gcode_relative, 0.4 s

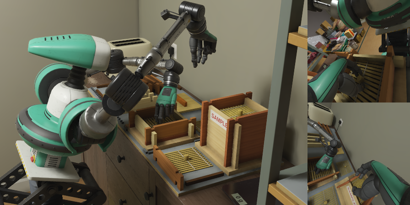R 497 -248 379, -1 0 -100, 82 57 0, 31, tips 15 24 124, 24 70 125, 6 69 125, -10 40 66, -21 39 59. L 453 -62 81, -2 -1 -100, 70 72 -2, 24, tips 15 -27 124, 24 -66 125, 6 -66 125, -10 -42 58, -22 -41 52. Base. Camera -234 -1419 842, 39 82 -41, 90 -43 0

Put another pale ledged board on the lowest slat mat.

T1 G91 G1 X0.0 Y0.0 Z0.0 A0.0 B0.0 C0.0 S31.2
T2 G91 G1 X-0.7 Y34.9 Z45.0 A-1.8 B-3.2 C7.1 S31.3
T2 M100 (thumb) 0.0 4.3 0.0
T2 M100 (index) 0.0 -4.5 0.0
T2 M100 (middle) 0.0 -5.5 0.0
T2 M100 (ring) 0.1 2.0 2.5
T2 M100 (little) 0.1 0.4 3.6
